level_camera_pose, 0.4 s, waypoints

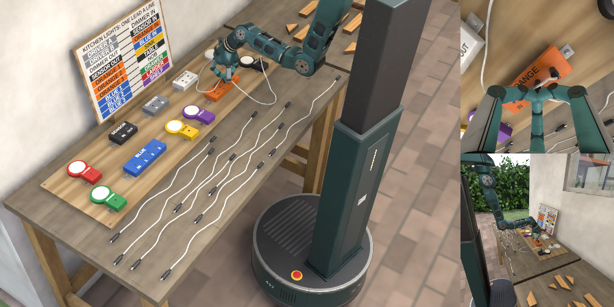R -10 1287 1677, -2 100 2, 96 3 -29, 0, tips 0 -5 135, 6 3 136, -6 3 136. Base. Camera 1346, 1 71 70, 100 -1 0
R498822669498600502596503471000t500500500i500500500m500500500 B500500500

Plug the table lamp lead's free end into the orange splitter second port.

R498822669500600500596500471000t500502495i492495490m508495490
